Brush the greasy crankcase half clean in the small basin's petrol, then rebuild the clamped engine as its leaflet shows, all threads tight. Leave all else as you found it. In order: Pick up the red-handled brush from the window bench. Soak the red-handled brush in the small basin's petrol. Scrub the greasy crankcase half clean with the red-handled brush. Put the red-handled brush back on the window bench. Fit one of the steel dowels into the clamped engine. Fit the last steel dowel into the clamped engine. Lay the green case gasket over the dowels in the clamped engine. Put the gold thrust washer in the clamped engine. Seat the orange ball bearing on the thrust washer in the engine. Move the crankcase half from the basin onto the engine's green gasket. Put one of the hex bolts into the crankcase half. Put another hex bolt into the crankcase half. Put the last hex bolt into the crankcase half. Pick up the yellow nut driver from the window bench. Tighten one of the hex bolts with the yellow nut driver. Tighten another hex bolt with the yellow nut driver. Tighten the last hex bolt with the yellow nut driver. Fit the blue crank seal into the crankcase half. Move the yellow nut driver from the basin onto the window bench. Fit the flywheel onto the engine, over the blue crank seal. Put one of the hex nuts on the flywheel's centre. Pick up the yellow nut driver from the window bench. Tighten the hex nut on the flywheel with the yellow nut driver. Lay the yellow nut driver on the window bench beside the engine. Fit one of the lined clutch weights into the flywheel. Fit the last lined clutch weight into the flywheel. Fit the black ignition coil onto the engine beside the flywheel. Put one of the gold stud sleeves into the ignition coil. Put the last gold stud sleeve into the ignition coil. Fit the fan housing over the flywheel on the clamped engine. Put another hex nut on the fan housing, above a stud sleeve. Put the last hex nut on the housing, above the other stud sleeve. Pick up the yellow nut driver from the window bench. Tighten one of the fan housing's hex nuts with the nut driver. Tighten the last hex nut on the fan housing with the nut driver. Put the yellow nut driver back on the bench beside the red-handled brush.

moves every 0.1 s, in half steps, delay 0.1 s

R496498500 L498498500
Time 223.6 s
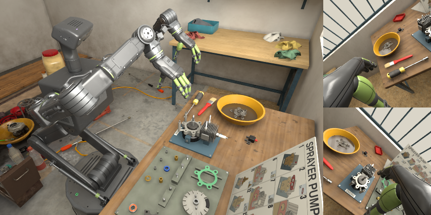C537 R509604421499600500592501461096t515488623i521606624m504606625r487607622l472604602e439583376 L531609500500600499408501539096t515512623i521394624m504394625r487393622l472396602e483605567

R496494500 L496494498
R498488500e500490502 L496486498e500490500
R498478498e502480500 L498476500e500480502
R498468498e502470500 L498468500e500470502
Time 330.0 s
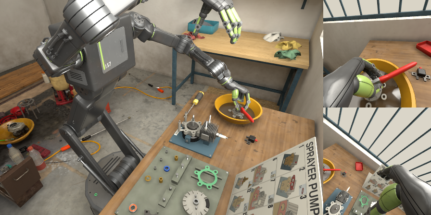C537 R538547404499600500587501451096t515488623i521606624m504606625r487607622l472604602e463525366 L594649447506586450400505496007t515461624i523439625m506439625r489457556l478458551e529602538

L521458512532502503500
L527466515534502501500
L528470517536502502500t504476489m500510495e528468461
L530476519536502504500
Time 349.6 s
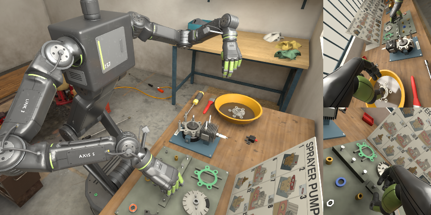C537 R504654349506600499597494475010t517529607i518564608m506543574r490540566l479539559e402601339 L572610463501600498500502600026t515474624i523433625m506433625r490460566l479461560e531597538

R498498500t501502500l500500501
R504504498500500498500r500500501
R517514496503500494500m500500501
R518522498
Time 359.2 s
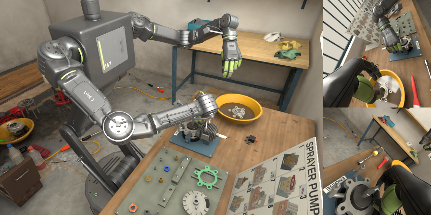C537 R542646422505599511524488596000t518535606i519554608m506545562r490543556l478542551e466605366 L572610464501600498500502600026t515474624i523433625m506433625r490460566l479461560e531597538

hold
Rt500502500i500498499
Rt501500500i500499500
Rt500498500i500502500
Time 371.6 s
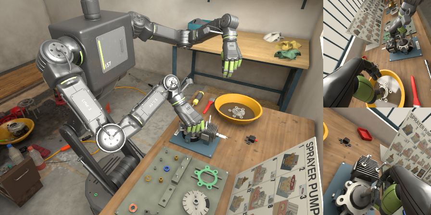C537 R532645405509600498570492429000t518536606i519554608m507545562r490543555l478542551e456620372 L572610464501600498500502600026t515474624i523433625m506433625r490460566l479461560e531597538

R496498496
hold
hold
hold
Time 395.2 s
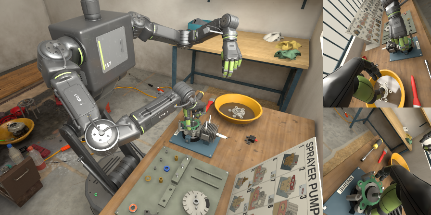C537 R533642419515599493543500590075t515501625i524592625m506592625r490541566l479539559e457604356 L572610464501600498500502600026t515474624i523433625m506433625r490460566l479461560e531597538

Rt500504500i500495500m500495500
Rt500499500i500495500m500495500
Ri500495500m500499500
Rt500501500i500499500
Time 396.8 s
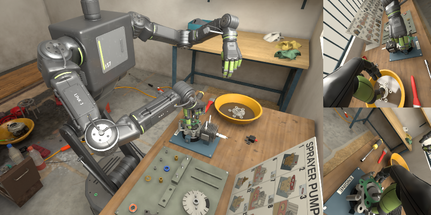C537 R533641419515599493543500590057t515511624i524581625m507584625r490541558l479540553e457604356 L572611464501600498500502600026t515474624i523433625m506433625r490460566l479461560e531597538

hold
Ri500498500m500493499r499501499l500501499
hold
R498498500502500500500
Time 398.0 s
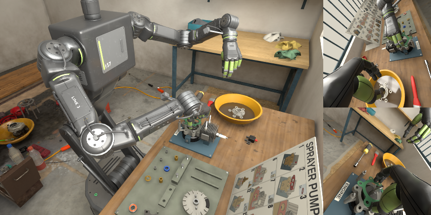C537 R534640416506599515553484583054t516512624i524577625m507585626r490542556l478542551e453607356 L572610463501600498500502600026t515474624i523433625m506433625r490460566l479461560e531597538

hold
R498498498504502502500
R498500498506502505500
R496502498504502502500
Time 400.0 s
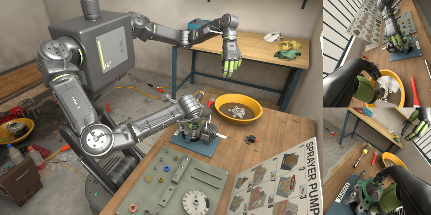C537 R534641416503598518556484582053t516513624i524577625m507585626r490542556l478542551e454608356 L572610464501600498500502600026t515474624i523433625m506433625r490460566l479461560e531597538

hold
hold
hold
hold
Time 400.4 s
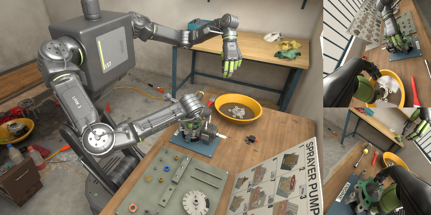C537 R535641416501598517555485582053t516513624i524577625m507585626r490542556l478542551e454607356 L572610463501600498500502600026t515474624i523433625m506433625r490460566l479461560e531597538

R496498498
hold
hold
hold
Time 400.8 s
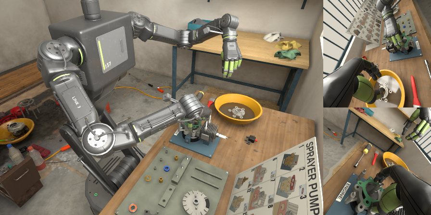C537 R534641416501598517555485582053t516513624i524577625m507585626r490542556l478542551e454607356 L572610464501600498500502600026t515474624i523433625m506433625r490460566l479461560e531597538

hold
R498498500
hold
hold
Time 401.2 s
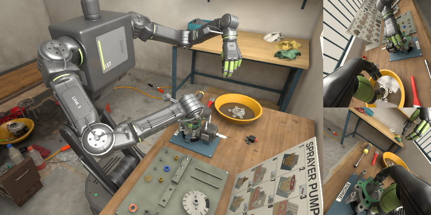C537 R534641416501598517555485582053t516513624i524577625m507585626r490542556l478542551e454607356 L572610464501600498500502600026t515474624i523433625m506433625r490460566l479461560e531597538

Rt499502500m500496499
Rt499500500m500501500
Rt500498500i500502500m500502500
Rt500496500i500505500m500504500
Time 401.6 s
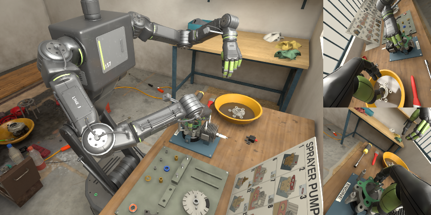C537 R534641416501598517555485582054t515512624i524577625m507586626r490542556l478542551e454607356 L572610464501600498500502600026t515474624i523433625m506433625r490460566l479461560e531597538

Rt500489500i500515500m500510500r500499502l500499501
Rt500486500i500518500m500512500r501497503l501498505
Rm500507500r500499506l500499503
Rr500500504l501498503
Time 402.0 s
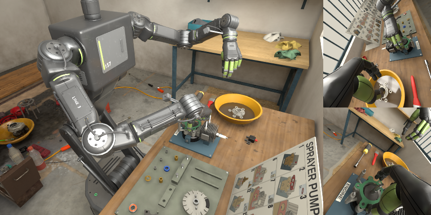C537 R534641416501598517555485582077t515502625i524592626m507596626r490541558l478541553e454607356 L572610464501600498500502600026t515474624i523433625m506433625r490460566l479461560e531597538

Rr500500503l501498503
Rr500500502
Rr500500502
Rr500500502l500500502
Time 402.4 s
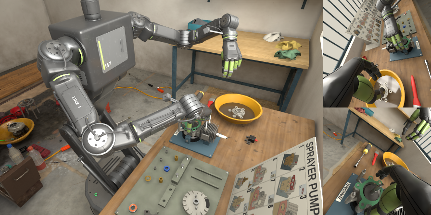C537 R534641416501598517555485582086t515496624i524597625m507598626r490540563l479539557e454607356 L572610464501600498500502600026t515474624i523433625m506433625r490460566l479461560e531597538

Rr500500502
Rr500500502
Rl500501501
hold
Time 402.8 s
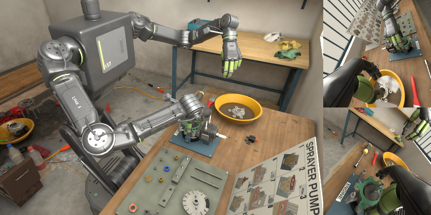C537 R534641416501598517555485582086t515496624i524597625m507598626r490540566l479538559e454607356 L572610464501600498500502600026t515474624i523433625m506433625r490460566l479461560e531597538

hold
R496498502490500495500
R496498504479498492500
R496498504477496490500
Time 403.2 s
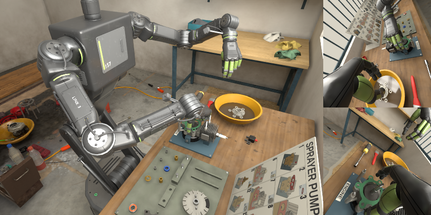C537 R534641416503599514555486583086t515496624i524597625m507598626r490540566l479539560e454607356 L572610463501600498500502600026t515474624i523433625m506433625r490460566l479461560e531597538

R496498504477494488500
R496500504477496488500
R496498502479496490500
R496498500487498493500
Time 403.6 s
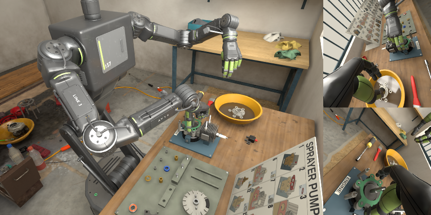C537 R534641416511599497551497586086t515496624i524597625m507598626r490540566l479539560e456605356 L572610464501600498500502600026t515474624i523433625m506433625r490460566l479461560e531597538

hold
R496500498
R496498498
R496498498
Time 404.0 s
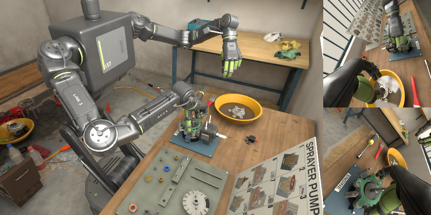C537 R534641416514599491551501586086t515496624i524597625m507598626r490540566l479539560e456604355 L572610464501600498500502600026t515474624i523433625m506433625r490460566l479461560e531597538

R496498498
R496498496
hold
hold
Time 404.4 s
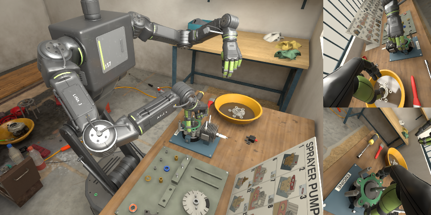C537 R534641415514599491551501586086t515496624i524597625m507598626r490540566l479539560e456604355 L572610464501600498500502600026t515474624i523433625m506433625r490460566l479461560e531597538

R496498498
hold
R496496498
R496496498
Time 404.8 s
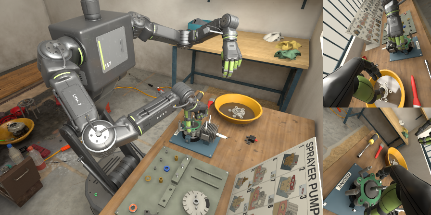C537 R534641415514599491551501586086t515496624i524597625m507598626r490540566l479539560e455604355 L572610464501600498500502600026t515474624i523433625m506433625r490460566l479461560e531597538

R498498496
hold
hold
hold
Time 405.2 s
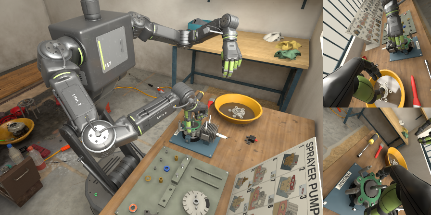C537 R534641414514599491551501586086t515496624i524597625m507598626r490540566l479539560e455604355 L572610464501600498500502600026t515474624i523433625m506433625r490460566l479461560e531597538

R495500506
R493500511
R495500514
R497500512
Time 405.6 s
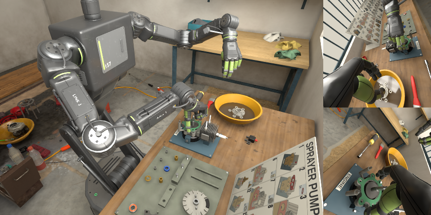C537 R533642416514599491551501586086t515496624i524597625m507598626r490540566l479539560e455604355 L572610463501600498500502600026t515474624i523433625m506433625r490460566l479461560e531597538

R497500508
R499500506
hold
R500498498
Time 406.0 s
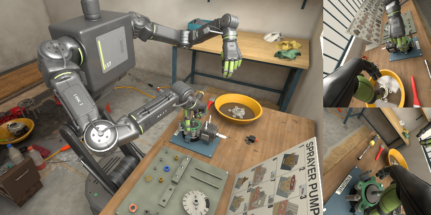C537 R534642418514599491551501586086t515496624i524597625m507598626r490540566l479539560e456605356 L572610464501600498500502600026t515474624i523433625m506433625r490460566l479461560e531597538

hold
R500496498
R500498498
R500498498
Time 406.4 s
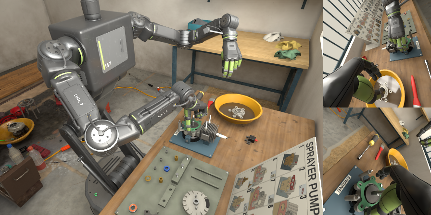C537 R534642418514599491551501586086t515496624i524597625m507598626r490540566l479539560e456605356 L572610464501600498500502600026t515474624i523433625m506433625r490460566l479461560e531597538

hold
R500498498
hold
hold
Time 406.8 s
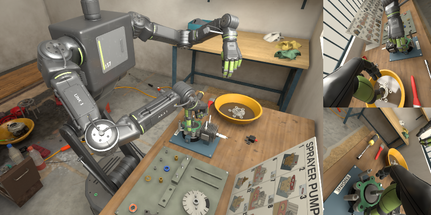C537 R534642417514599491551501586086t515496624i524597625m507598626r490540566l479539560e457605356 L572610464501600498500502600026t515474624i523433625m506433625r490460566l479461560e531597538

hold
R498498498
hold
hold
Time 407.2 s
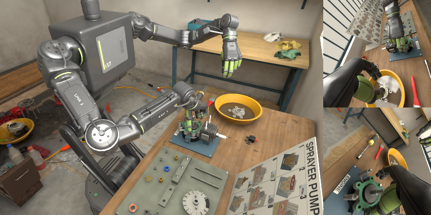C537 R535642417514599491551501586086t515496624i524597625m507598626r490540566l479539560e457605356 L572610464501600498500502600026t515474624i523433625m506433625r490460566l479461560e531597538

R498496500
hold
R498498500
hold
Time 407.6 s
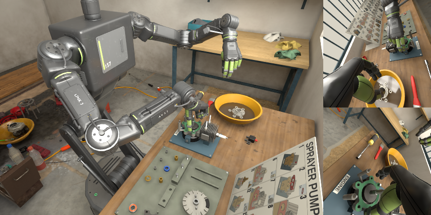C537 R535642417514599491551501586086t515496624i524597625m507598626r490540566l479539560e457604356 L572610464501600498500502600026t515474624i523433625m506433625r490460566l479461560e531597538

R496490500
R496474500
R498464500
R498466500
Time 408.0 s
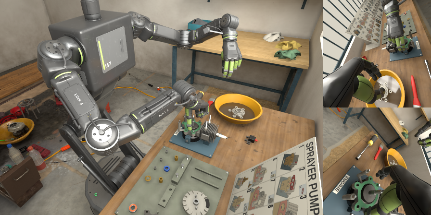C537 R535640417514599491551501586086t515496624i524597625m507598626r490540566l479539560e457603356 L572610464501600498500502600026t515474624i523433625m506433625r490460566l479461560e531597538

R496474500
hold
R498496498
hold
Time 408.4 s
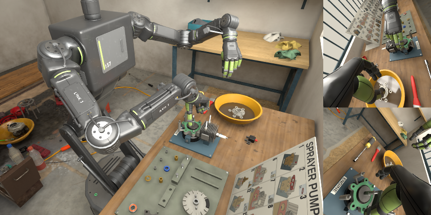C537 R535635417514599491551501586086t515496624i524597625m507598626r490540566l479539560e458601355 L572610464501600498500502600026t515474624i523433625m506433625r490460566l479461560e531597538

hold
Rm499499499
Rt500498500i498503500m499484497
Rt500495499i495506499m498463484
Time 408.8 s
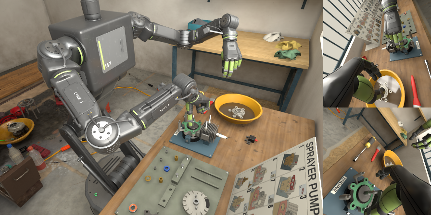C537 R535635417514599491551501586086t515496624i524597625m507597626r490540566l479539560e458601355 L572610464501600498500502600026t515474624i523433625m506433625r490460566l479461560e531597538

Rt500493499i493507499m499452462
Rt500494499i494505499m501468458
Rt500496499m501486473
hold
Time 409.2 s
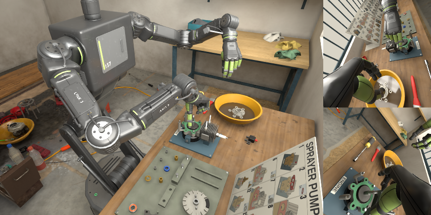C537 R535635417514599491551501586072t515489623i517606624m505547589r490540566l479539560e458601356 L572610464501600498500502600026t515474624i523433625m506433625r490460566l479461560e531597538

Rm500499494
Rm500500495
hold
hold
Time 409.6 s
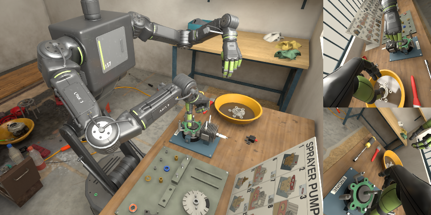C537 R535635417514599491551501586071t515488623i515604624m506544576r490540566l479539560e458601356 L572610464501600498500502600026t515474624i523433625m506433625r490460566l479461560e531597538

hold
hold
hold
hold
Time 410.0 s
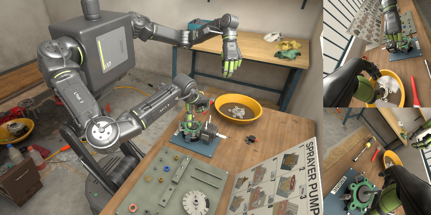C537 R535635417514599491551501586071t515487623i515604624m506544575r490540566l479539560e458601356 L572610464501600498500502600026t515474624i523433625m506433625r490460566l479461560e531597538

hold
hold
hold
hold
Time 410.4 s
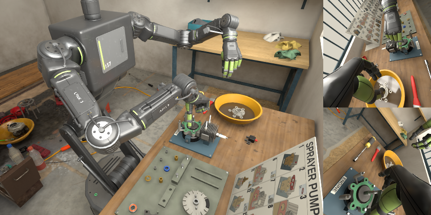C537 R535635417514599491551501586071t515487623i515604624m506544575r490540566l479539560e458601356 L572610464501600498500502600026t515474624i523433625m506433625r490460566l479461560e531597538

hold
hold
hold
hold
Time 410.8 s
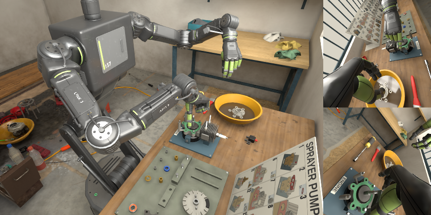C537 R535635417514599491551501586071t515487623i515604624m506544575r490540566l479539560e458601356 L572610464501600498500502600026t515474624i523433625m506433625r490460566l479461560e531597538

hold
hold
hold
hold
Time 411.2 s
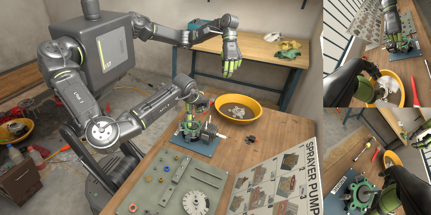C537 R535635417514599491551501586071t515487623i515604624m506544575r490540566l479539560e458601356 L572610464501600498500502600026t515474624i523433625m506433625r490460566l479461560e531597538

hold
hold
hold
hold
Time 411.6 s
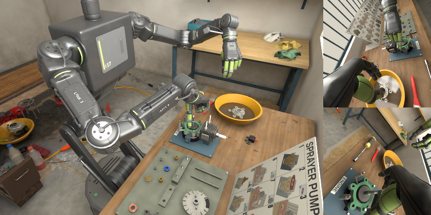C537 R535635417514599491551501586071t515487623i515604624m506544575r490540566l479539560e458601356 L572610464501600498500502600026t515474624i523433625m506433625r490460566l479461560e531597538

hold
hold
hold
hold
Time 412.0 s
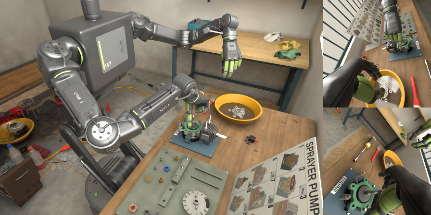C537 R535635417514599491551501586071t515487623i515604624m506544575r490540566l479539560e458601356 L572610464501600498500502600026t515474624i523433625m506433625r490460566l479461560e531597538

hold
hold
hold
hold
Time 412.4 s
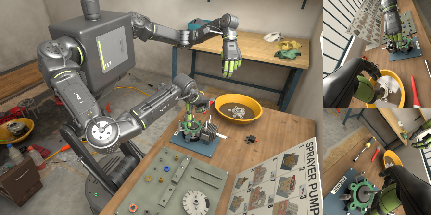C537 R535635417514599491551501586071t515487623i515604624m506544575r490540566l479539560e458601356 L572610464501600498500502600026t515474624i523433625m506433625r490460566l479461560e531597538

hold
hold
hold
hold
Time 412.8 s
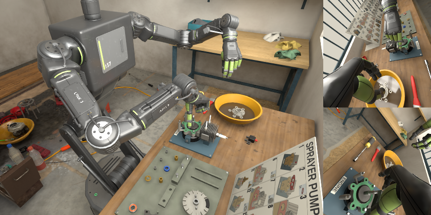C537 R535635417514599491551501586071t515487623i515604624m506544575r490540566l479539560e458601356 L572610464501600498500502600026t515474624i523433625m506433625r490460566l479461560e531597538

hold
R489472491500494502500t500516501i500488501
R478450478502490502500t500517500
R461452454504486502500t500514497i500488498
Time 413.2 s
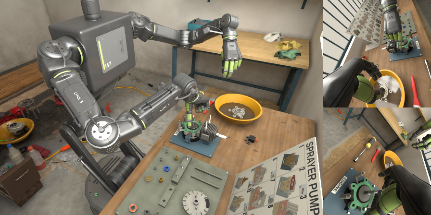C537 R534632416513599491549501587065t515492624i515601625m506544575r490540566l479539560e458600355 L572611464501600498500502600026t515474624i523433625m506433625r490460566l479461560e531597538

R442466434504484504500t500510490i500489488
R435482425503482506500t500511484i500487482
R434496423503482506500t501510487i501490486
R434506423503482506500t501511492i501491494e433490463
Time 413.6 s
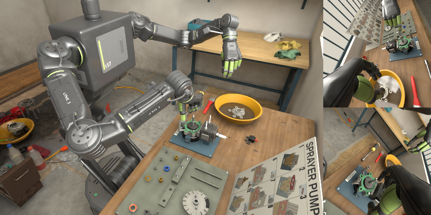C537 R524625404512599495538500592035t516512614i516580614m506544575r490540566l479539560e448597346 L572610463501600498500502600026t515474624i523433625m506433625r490460566l479461560e531597538

R434510423501482506500t500502499i500500502m500500499r500500499l500500499
R434516423501482506500t500505499i500496500r499500500l501500500
R433520425503482506500t500501499i501498498r500500499
R435522425503484506500t501503499i501496498r500500501
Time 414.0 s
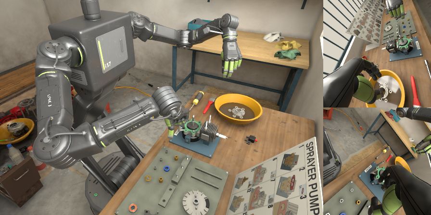C537 R509627387509600498526500597025t516520607i516574609m506544574r490540566l479539559e433595339 L572610463501600498500502600026t515474624i523433625m506433625r490460566l479461560e531597538

R437528427501484506500t500499499i500498499r501500500
R441538430501482506500t499501499i500496499m500500498r500500498l500500498
R444548436501482508500t499498500i500500501m500500501r499500500l499500500
R453562447501482506500t500502500i500498500m500500499r500500499l500500499
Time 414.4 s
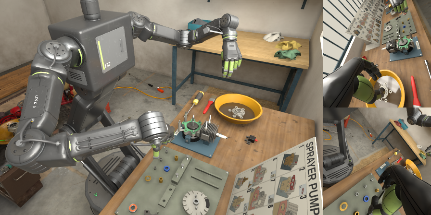C537 R496634370506600500513499599020t517521606i517570607m506544573r490540565l479539559e420594336 L572610463501600498500502600026t515474624i523433625m506433625r490460566l479461560e531597538

R464574460499484506500t501501501i500502501m500500501r500500501l500500501
R480570478500488504500
R493556493500492502500
R498532500
